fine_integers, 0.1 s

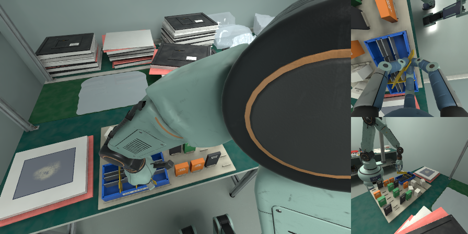R 272 228 872, 3 -13 -99, -74 67 -10, 0, tips 0 -10 147, 6 4 146, -5 4 146. Base. Camera 52 190 1437, 63 -17 -75, -26 -96 0
27157,22763,87173,12555,-28459,1963,14,0,-967,14700,643,411,14587,-530,443,14559,0,0,0

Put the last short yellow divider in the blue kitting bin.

28069,22645,87568,8550,-29595,1138,0,0,298,14020,-396,-455,13820,706,-366,13702,-3,-12,0
